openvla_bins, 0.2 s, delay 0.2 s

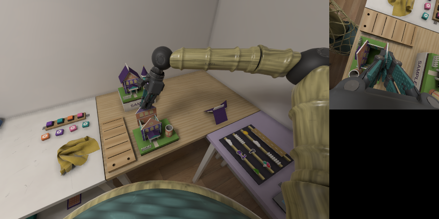R -92 -21 606, -36 77 52, -43 -63 65, 2. Base. Head 5 45. Camera 620, 0 -71 -70

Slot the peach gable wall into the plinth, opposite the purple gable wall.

128 131 131 128 128 128 0 128 128 128 128 128
